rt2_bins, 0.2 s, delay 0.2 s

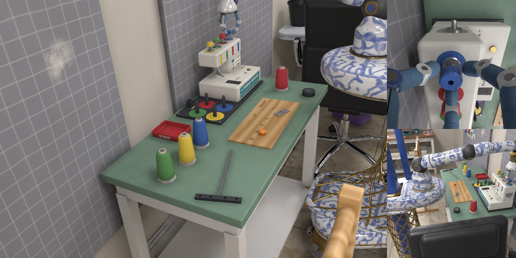R 699 -76 997, 0 1 -100, -87 49 0, 32, tips 0 -24 146, 20 12 146, -21 12 147. Base. Camera -97 1457 1470, 49 -71 -50, -85 -52 -10

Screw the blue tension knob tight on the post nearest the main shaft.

0 128 128 128 128 128 130 197 128 128 128 128 128 128 128 128 128 128 128 128
